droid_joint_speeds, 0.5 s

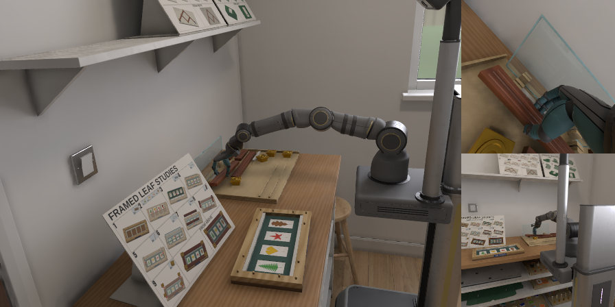R joints 6 70 25 38 -34 39 16, 727 34 38, 0 0 -100, 100 -2 0, 28, tips 13 19 104, 19 59 105, 3 60 105. Torso joints 558. Base. Camera 177 1415 702, 32 -88 -36, -95 -31 -7

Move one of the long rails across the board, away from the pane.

[0.01, -0.07, 0.00, 0.05, 0.01, 0.03, 0.00, 0.83, 0.000, 0.000, 0.000, 0.000, 0.000, 0.000, 0.000, 0.000, 0.000, 0.000, 0.000, 0.000, 0.000]
